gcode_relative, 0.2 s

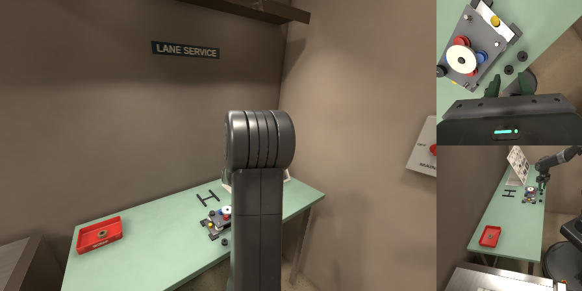R 477 78 62, 0 0 -100, 8 -100 0, 38. Base. Camera -80 27 606, 90 27 -35, 29 -96 0

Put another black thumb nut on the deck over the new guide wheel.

G91 G1 X-0.5 Y-0.1 Z-14.6
